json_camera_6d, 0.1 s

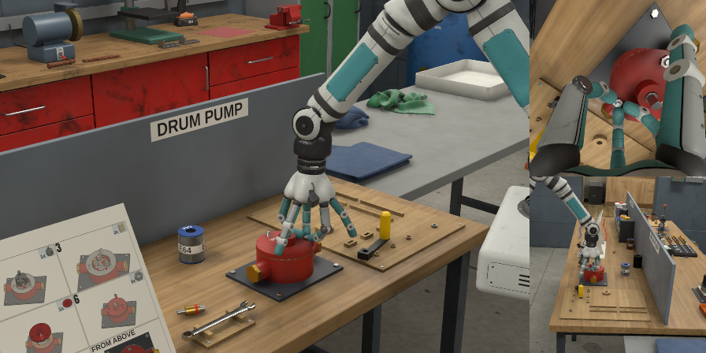R 90 131 1636, -4 96 28, -59 -25 77, 15, tips 0 -15 134, 101 -33 139, 10 12 133, -9 13 133, -99 -32 140. Base. Camera 1613, -1 -94 -35
{"arm": {"position": [0.090, 0.131, 1.636], "rotation": [-0.805, 0.139, -0.577, -0.592, -0.251, 0.766], "gripper": 0.015, "thumb": [0.000, -0.015, 0.134], "index": [0.101, -0.033, 0.139], "middle": [0.010, 0.012, 0.133], "ring": [-0.009, 0.013, 0.133], "little": [-0.099, -0.032, 0.140]}, "base": [0.000, 0.000, 0.000]}

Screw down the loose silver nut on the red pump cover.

{"arm": {"position": [0.090, 0.131, 1.636], "rotation": [-0.705, 0.177, -0.687, -0.709, -0.216, 0.671], "gripper": 0.013, "thumb": [0.000, -0.014, 0.133], "index": [0.109, -0.035, 0.133], "middle": [0.009, 0.012, 0.132], "ring": [-0.008, 0.012, 0.133], "little": [-0.110, -0.036, 0.131]}, "base": [0.000, 0.000, 0.000]}
